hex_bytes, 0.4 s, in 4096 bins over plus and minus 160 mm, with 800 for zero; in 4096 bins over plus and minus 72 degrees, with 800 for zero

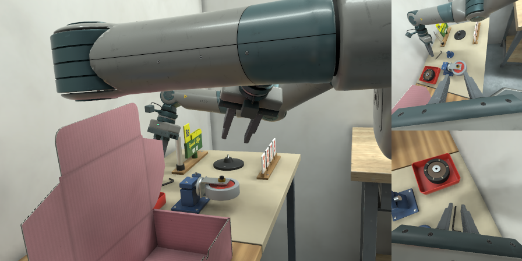R -182 424 1202, -34 91 -25, -60 0 80, 26. L 80 239 882, -19 75 64, 96 27 -2, 44. Base. Camera 494, -2 24 97, 100 8 0

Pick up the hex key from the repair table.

7417FA9AD800800800CC7800800800800800800A77800800800
